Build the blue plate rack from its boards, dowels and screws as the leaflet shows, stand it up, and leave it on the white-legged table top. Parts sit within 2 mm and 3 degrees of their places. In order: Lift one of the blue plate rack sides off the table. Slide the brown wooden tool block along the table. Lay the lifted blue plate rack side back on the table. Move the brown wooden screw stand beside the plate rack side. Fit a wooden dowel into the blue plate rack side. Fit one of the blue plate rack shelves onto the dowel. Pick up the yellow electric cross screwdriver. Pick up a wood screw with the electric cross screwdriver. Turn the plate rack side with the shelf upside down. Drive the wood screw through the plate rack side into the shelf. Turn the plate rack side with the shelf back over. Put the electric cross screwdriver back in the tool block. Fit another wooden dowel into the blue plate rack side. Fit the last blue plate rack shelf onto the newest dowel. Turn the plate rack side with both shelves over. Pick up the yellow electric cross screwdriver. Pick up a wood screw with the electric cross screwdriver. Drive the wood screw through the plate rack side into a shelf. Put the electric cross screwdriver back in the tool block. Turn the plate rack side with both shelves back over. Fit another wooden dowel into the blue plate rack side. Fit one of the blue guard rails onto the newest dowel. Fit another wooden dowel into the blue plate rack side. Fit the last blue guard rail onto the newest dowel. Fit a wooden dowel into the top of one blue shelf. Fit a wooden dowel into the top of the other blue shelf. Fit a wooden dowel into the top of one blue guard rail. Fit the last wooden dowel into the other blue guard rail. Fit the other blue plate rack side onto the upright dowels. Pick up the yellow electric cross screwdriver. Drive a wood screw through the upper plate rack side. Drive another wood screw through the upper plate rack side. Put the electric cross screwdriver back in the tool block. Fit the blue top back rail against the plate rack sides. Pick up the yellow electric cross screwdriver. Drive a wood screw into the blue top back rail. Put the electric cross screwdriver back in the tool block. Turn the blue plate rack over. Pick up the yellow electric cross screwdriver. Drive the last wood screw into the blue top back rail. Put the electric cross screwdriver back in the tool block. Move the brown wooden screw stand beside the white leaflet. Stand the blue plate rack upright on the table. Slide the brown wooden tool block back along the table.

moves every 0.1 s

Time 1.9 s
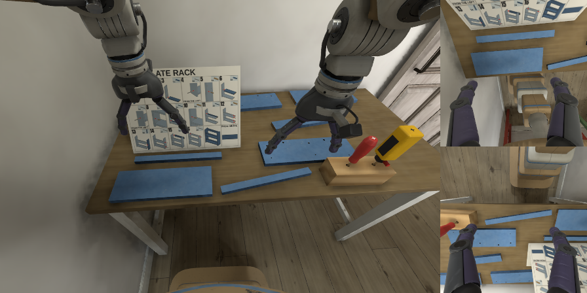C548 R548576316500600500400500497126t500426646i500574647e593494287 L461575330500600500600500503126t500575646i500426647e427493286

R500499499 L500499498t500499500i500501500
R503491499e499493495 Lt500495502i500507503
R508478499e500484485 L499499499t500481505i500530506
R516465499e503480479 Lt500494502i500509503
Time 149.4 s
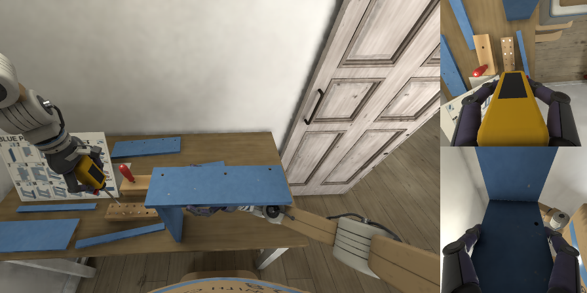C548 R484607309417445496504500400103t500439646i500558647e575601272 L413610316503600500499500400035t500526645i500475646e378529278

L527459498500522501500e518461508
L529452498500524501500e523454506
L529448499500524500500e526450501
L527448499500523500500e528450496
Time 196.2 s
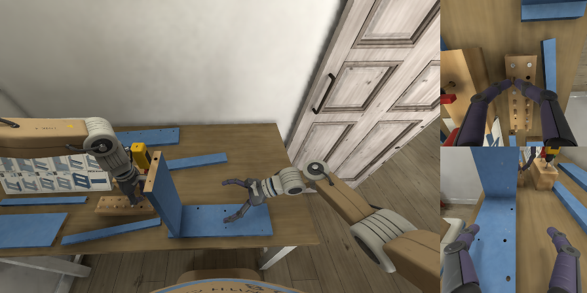C548 R507652320415553498498499600121t500431646i500569646e585598274 L430651325500600500502500400003t500509646i500489646e400548294

L501490498
L501490499
L500493499
L500496499
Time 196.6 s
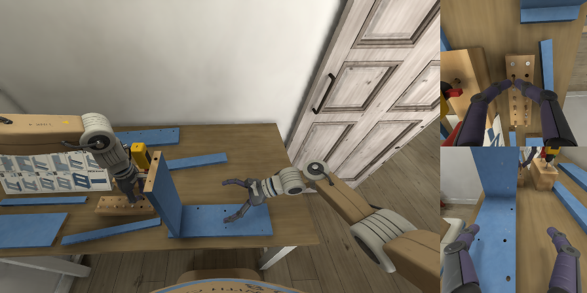C548 R507652320415553498497499600121t500431646i500569646e585598274 L430649325500600500502500400003t500509646i500489646e399546294

hold
hold
L500492499
L500485498500502500500
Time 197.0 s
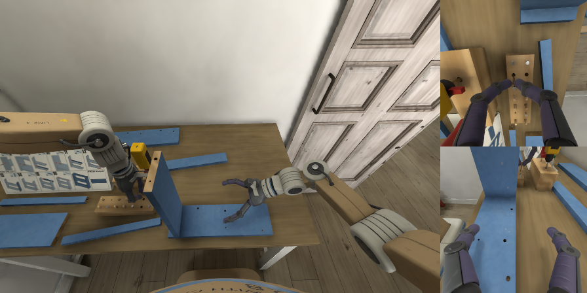C548 R507652320415553498498499600121t500431646i500569646e585598274 L430647325500600500502500400003t500509646i500489646e398545294

L500483493500511500500
L499483487500523500500
L499480482500533500500
L499476478499539500500t500494497i500508497
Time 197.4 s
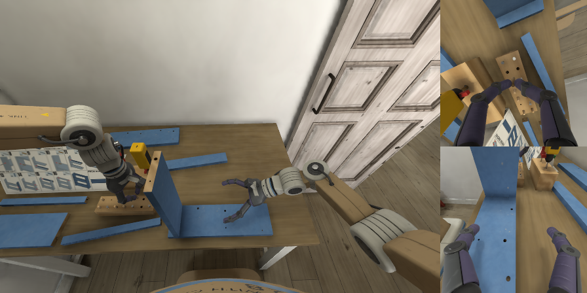C548 R507652320415553498497499600121t500431646i500569646e585598274 L429639319500600501465501406003t500509646i500489646e394540292

L499474477499542500500t500492496i500510496
L499476478500541500500t500491496i500512495
L499480481500535500500t500490496i500515494
L499483484499529501500t500489495i500517493
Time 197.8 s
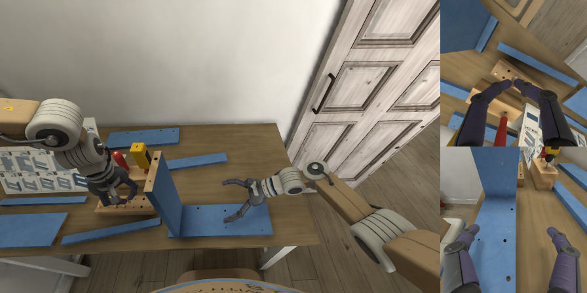C548 R507652320415553498497499600121t500431646i500569646e585598274 L429630311500600501420501440002t500508645i500489646e389532288

L499489491499517501500t500488494i500518491e501489499
Lt500490495i500515493
L501498499t500494497i500509496
Lt500495498i500507497
hold
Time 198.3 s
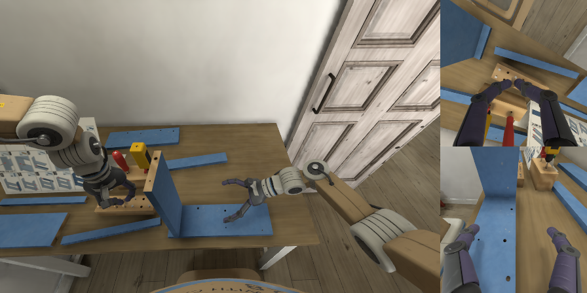C548 R507651320415553498498499600121t500431646i500569646e585598274 L429628309500600500414500448003t500509645i500489646e389529288

hold
B496499500
B486497500
B472493500
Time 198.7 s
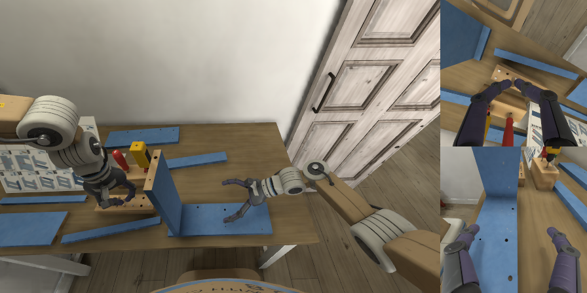C549 R507651320415553498498500600121t500431646i500569646e586598272 L429628309500600500415500448003t500509645i500489646e389529285

B459490500
B450489499
B444488499
B447488499
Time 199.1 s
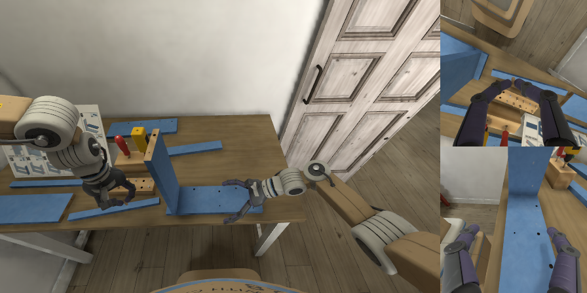C548 R507651320415553498497499600121t500431646i500569646e585599274 L429627309499600501415500448003t500509645i500489646e388529288

B452489500
B462491500
B478495500
B491496500
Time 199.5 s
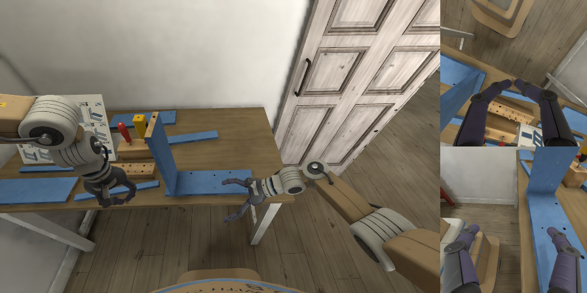C548 R507651322415553498498499600121t500431646i500569646e584598277 L428628311499600501415500448003t500509645i500489646e389529290

B497489500
B496476500
B494463500
B492453500
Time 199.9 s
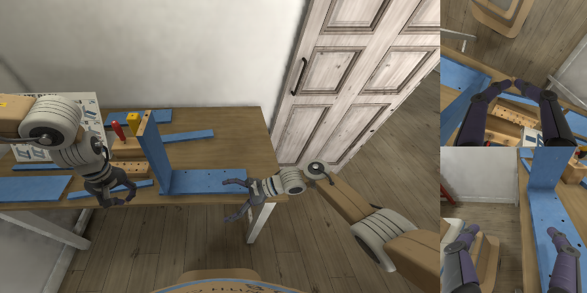C548 R508651320416553498498500600121t500431646i500569646e588598273 L430628309500600500415500448003t500509645i500489646e392529288

B491448500
B490444500
B490446500
B491453500
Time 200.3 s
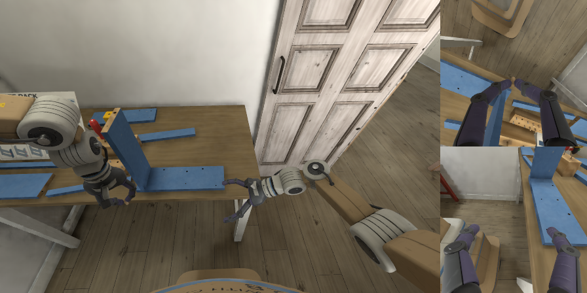C548 R507651320415553498498499600121t500431646i500569646e584598274 L428628309499600500415500448003t500509645i500489646e388529288

B493461500
B495473500
B498487500
B504496500
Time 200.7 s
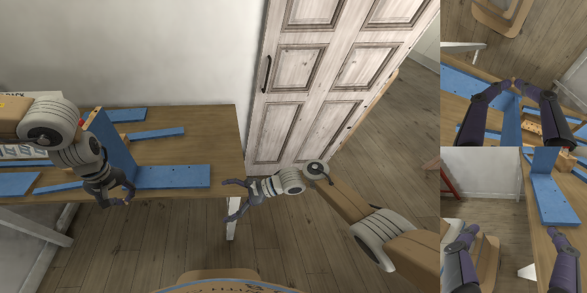C548 R506651320415553498497499600121t500431646i500569646e583598275 L428628310499600500415499448003t500509645i500489646e387529288

B512498499
B520496499
B527493500
B533492500
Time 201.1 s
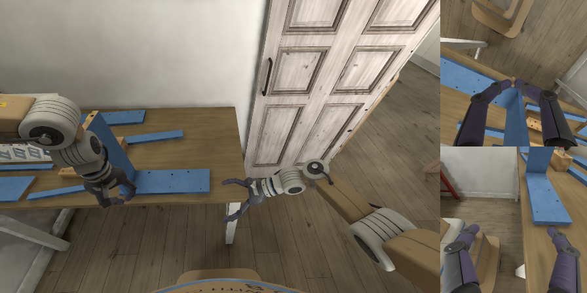C548 R507651321415553498498499600121t500431646i500569646e586598275 L429628310500600500415500448003t500509645i500489646e390529289

B537491500
B539490500
B540490499
B536491499
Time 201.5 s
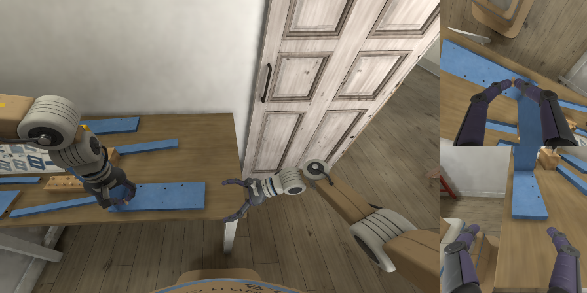C548 R507651320415553498498499600121t500431646i500569646e585598274 L429628310500600500415500448003t500509645i500489646e389529288

B531492500
B525494500
B518496500
B510497500
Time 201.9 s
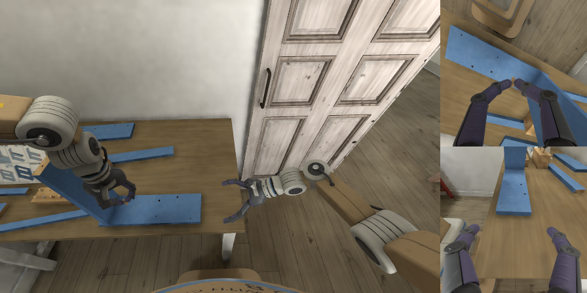C548 R507651319415553498497499600121t500431646i500569646e585598273 L428628309499600500415500448003t500509645i500489646e389529287

hold
hold
hold
hold
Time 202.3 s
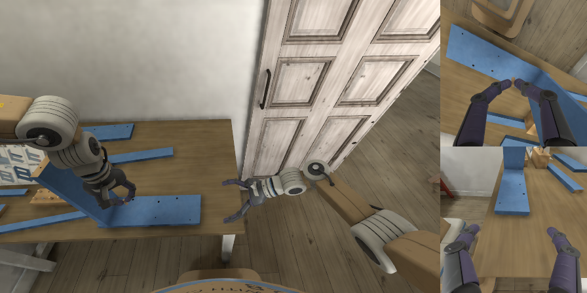C548 R507651320415553498497499600121t500431646i500569646e585598274 L429628309499600501415500448003t500509645i500489646e389529288

hold
hold
hold
L506508504
